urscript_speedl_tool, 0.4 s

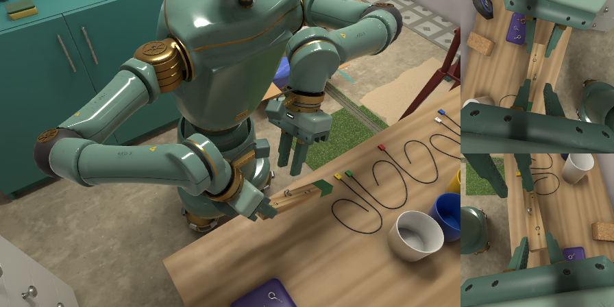R 65 577 307, 56 82 10, 56 -29 -77, 31. L 116 531 373, -9 90 -42, -56 30 78, 26. Camera 699, 0 80 60, 100 0 0

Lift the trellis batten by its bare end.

speedl(in_tool([0.000, 0.000, 0.000, 0.00, 0.00, 0.00]), a=5) # right
rq_move(205) # right
speedl(in_tool([-0.005, -0.004, 0.049, 0.02, -0.02, -0.01]), a=5) # left
rq_move(195) # left
